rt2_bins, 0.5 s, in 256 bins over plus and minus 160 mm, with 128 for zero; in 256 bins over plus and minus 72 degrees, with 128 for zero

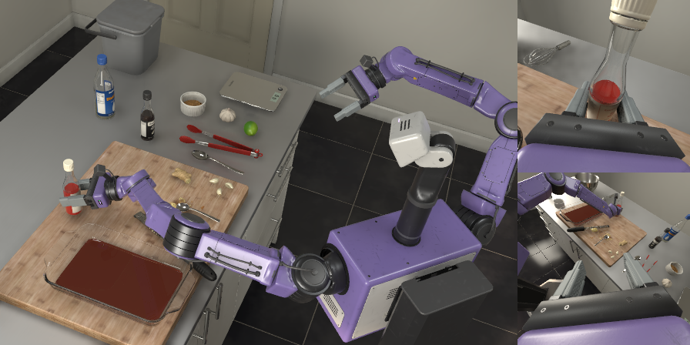R 483 -29 375, 6 84 -54, 95 11 29, 70. L 644 670 97, 44 84 -31, 89 -46 0, 49. Camera -652 851 1403, 63 -38 -68, -42 -90 11

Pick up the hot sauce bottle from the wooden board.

0 133 139 126 119 126 124 74 128 112 182 131 127 121 152
